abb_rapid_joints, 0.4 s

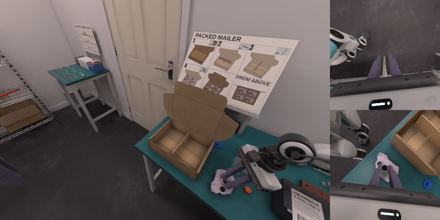R joints 76 78 -99 124 -89 57 -47, 336 -239 51, 1 38 -93, 100 -2 0, 25. L joints 37 107 -24 130 109 -91 -4, 280 400 240, 0 0 -100, 58 82 0, 25. Torso joints 382. Base. Head 0 39. Camera 155 1 561, 77 1 -64, 1 -100 0
T_ROB_R: MoveAbsJ [75.6,77.7,-98.6,124.4,-89.3,56.8,-46.6], vmax, fine, tool0;
T_ROB_R: g_MoveTo 25.1;
T_ROB_L: MoveAbsJ [36.6,107.4,-24.3,130.0,109.4,-91.2,-3.9], vmax, fine, tool0;
T_ROB_L: g_MoveTo 25.2;
Set_torso [381.9];
Set_base [0.0,0.0,0.0];
Set_head [0.4,39.5];

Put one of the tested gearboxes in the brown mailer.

T_ROB_R: MoveAbsJ [79.5,79.8,-94.5,127.1,-84.8,62.9,-45.5], vmax, fine, tool0;
T_ROB_R: g_MoveTo 0.4;
T_ROB_L: MoveAbsJ [36.6,107.5,-24.3,130.0,109.4,-91.2,-4.0], vmax, fine, tool0;
